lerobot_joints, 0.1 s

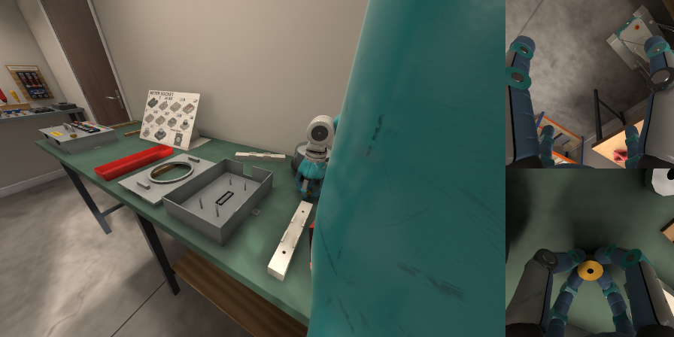R joints -32 64 2 107 -119 68 102, 186 -558 15, 0 1 -100, 13 99 1, 19, tips 0 -15 123, 16 0 123, 0 18 123, -17 0 123. L joints 96 53 -64 83 -76 107 -37, 493 217 448, 0 0 -100, 0 -100 0, 126, tips 0 73 123, 73 0 123, 0 -73 123, -73 0 123. Torso joints 597. Base. Head -60 30. Camera 121 -78 366, 43 -75 -50, -87 -50 0
{"right_j1.pos": -32.1, "right_j2.pos": 63.9, "right_j3.pos": 1.9, "right_j4.pos": 106.6, "right_j5.pos": -119.5, "right_j6.pos": 68.2, "right_j7.pos": 102.4, "right_grip.pos": 15, "right_thumb_x.pos": 0.0, "right_thumb_y.pos": -15.0, "right_thumb_z.pos": 123.0, "right_index_x.pos": 16.1, "right_index_y.pos": 0.0, "right_index_z.pos": 122.7, "right_middle_x.pos": 0.0, "right_middle_y.pos": 17.7, "right_middle_z.pos": 122.9, "right_ring_x.pos": -16.7, "right_ring_y.pos": 0.0, "right_ring_z.pos": 123.1, "left_j1.pos": 96.2, "left_j2.pos": 53.4, "left_j3.pos": -64.0, "left_j4.pos": 82.9, "left_j5.pos": -76.5, "left_j6.pos": 106.6, "left_j7.pos": -36.9, "left_grip.pos": 100, "left_thumb_x.pos": 0.0, "left_thumb_y.pos": 72.7, "left_thumb_z.pos": 123.1, "left_index_x.pos": 72.8, "left_index_y.pos": 0.0, "left_index_z.pos": 123.1, "left_middle_x.pos": 0.0, "left_middle_y.pos": -72.8, "left_middle_z.pos": 123.1, "left_ring_x.pos": -72.8, "left_ring_y.pos": 0.0, "left_ring_z.pos": 123.1, "t1.pos": 596.8, "forward.pos": 0.0, "left.pos": 0.0, "turn_left.pos": 0.0, "pan.pos": -60.0, "tilt.pos": 30.0}

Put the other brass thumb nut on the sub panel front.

{"right_j1.pos": -34.1, "right_j2.pos": 65.6, "right_j3.pos": 4.6, "right_j4.pos": 109.2, "right_j5.pos": -117.9, "right_j6.pos": 69.4, "right_j7.pos": 103.4, "right_grip.pos": 3, "right_thumb_x.pos": 0.0, "right_thumb_y.pos": -5.6, "right_thumb_z.pos": 118.4, "right_index_x.pos": 2.6, "right_index_y.pos": 0.0, "right_index_z.pos": 116.2, "right_middle_x.pos": 0.0, "right_middle_y.pos": 3.3, "right_middle_z.pos": 116.4, "right_ring_x.pos": -1.4, "right_ring_y.pos": 0.0, "right_ring_z.pos": 115.7, "left_j1.pos": 96.2, "left_j2.pos": 53.5, "left_j3.pos": -64.0, "left_j4.pos": 83.0, "left_j5.pos": -76.5, "left_j6.pos": 106.6, "left_j7.pos": -36.9, "left_grip.pos": 100, "left_thumb_x.pos": 0.0, "left_thumb_y.pos": 72.7, "left_thumb_z.pos": 123.1, "left_index_x.pos": 72.8, "left_index_y.pos": 0.0, "left_index_z.pos": 123.1, "left_middle_x.pos": 0.0, "left_middle_y.pos": -72.8, "left_middle_z.pos": 123.1, "left_ring_x.pos": -72.8, "left_ring_y.pos": 0.0, "left_ring_z.pos": 123.1, "t1.pos": 596.8, "forward.pos": -0.1, "left.pos": 0.0, "turn_left.pos": 0.0, "pan.pos": -59.9, "tilt.pos": 29.9}
